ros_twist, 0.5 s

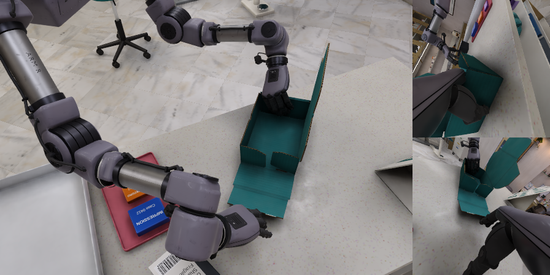R 575 -386 816, 0 0 -100, 52 85 0, 96, tips 15 -12 123, 25 101 126, 5 106 126, -16 106 122, -40 102 103. L 609 68 780, 47 -16 -86, 22 97 -6, 3, tips 15 -34 124, 21 -53 125, 5 -51 125, -11 -49 122, -28 -49 109. Base. Camera 650 -668 1487, -25 61 -75, 95 31 -6

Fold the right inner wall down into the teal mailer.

right_twist: {linear: {x: 0.021, y: 0.029, z: -0.082}, angular: {x: 0.01, y: 0.01, z: 0.04}}
right_gripper: {position: 0.096}
right_thumb: {thumb_x: 0.000, thumb_y: 0.000, thumb_z: 0.000}
right_index: {index_x: 0.000, index_y: 0.000, index_z: 0.000}
right_middle: {middle_x: 0.000, middle_y: 0.000, middle_z: 0.000}
right_ring: {ring_x: 0.000, ring_y: 0.000, ring_z: 0.000}
right_little: {little_x: 0.000, little_y: 0.000, little_z: 0.000}
left_twist: {linear: {x: 0.000, y: 0.000, z: 0.000}, angular: {x: 0.00, y: 0.00, z: 0.00}}
left_gripper: {position: 0.000}
left_thumb: {thumb_x: 0.000, thumb_y: 0.000, thumb_z: 0.000}
left_index: {index_x: 0.000, index_y: -0.001, index_z: 0.002}
left_middle: {middle_x: 0.000, middle_y: 0.000, middle_z: 0.000}
left_ring: {ring_x: 0.000, ring_y: 0.000, ring_z: 0.000}
left_little: {little_x: 0.000, little_y: -0.002, little_z: -0.001}
cmd_vel: {linear: {x: 0.000, y: 0.000}, angular: {z: 0.000}}
